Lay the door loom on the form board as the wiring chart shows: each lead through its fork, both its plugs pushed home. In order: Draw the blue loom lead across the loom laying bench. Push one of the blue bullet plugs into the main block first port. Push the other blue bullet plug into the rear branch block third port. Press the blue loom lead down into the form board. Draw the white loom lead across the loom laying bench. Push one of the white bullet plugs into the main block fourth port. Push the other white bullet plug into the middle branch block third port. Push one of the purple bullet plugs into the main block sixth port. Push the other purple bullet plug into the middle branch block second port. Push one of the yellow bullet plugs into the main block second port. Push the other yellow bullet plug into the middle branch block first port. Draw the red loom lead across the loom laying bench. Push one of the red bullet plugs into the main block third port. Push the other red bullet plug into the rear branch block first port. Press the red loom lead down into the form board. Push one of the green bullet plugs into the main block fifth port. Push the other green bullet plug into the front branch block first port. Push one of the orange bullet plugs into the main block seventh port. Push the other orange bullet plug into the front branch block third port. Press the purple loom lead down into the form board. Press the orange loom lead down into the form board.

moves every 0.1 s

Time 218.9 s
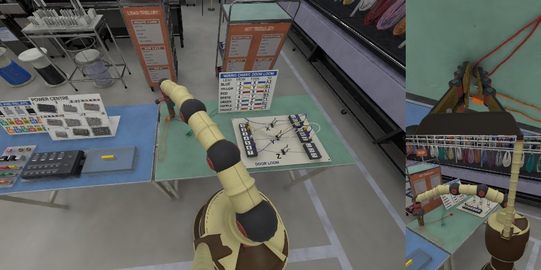C557 R444716440500600500543500410008e492611353 E487557

hold
hold
hold
hold
hold
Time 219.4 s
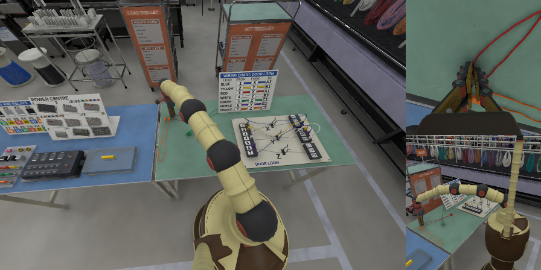C557 R444716440500600500544500410002e492611353 E487557

R502499498
hold
hold
R503494497
R505488497
R510476495501498500500
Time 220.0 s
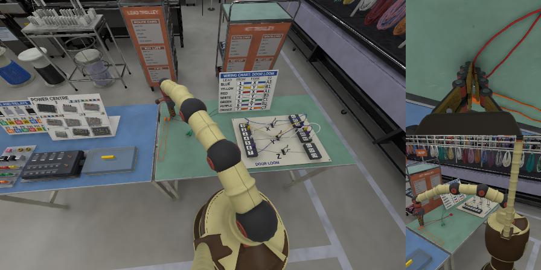C557 R445715439500600499544499410002e493609352 E487557

R516465492501496500500
R524451488501493500500
R531442486501490499500
R539434483501486498500
R545431480500483497500
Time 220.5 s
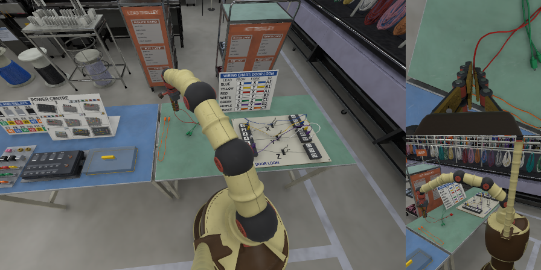C557 R457691434501600503556502417002e501582343 E487557

R549428479500481497500
R550427478501481497500
R550427478501481497500
R547427479501480496500
R542427482501480496500
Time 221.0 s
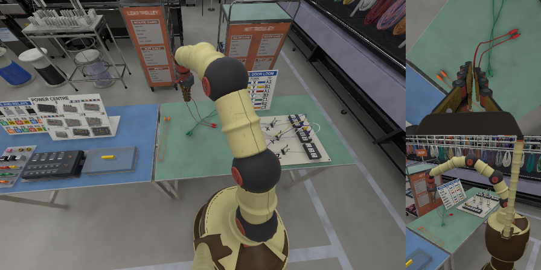C557 R481655423503600507581502441002e516552325 E487557

R534427485501480497500
R526427489501480498500
R519427492502480498500
R512429495502481498500
R507433497502481498500
